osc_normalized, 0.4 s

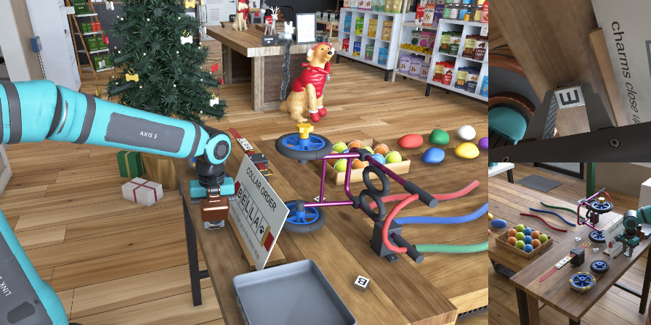R 396 254 23, 0 0 -100, 100 3 0, 31. Camera 378 -570 598, 11 89 -44, 99 -13 -1

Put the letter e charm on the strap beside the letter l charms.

[-0.088, 0.351, 0.402, -0.002, -0.003, 0.486, 1.00]
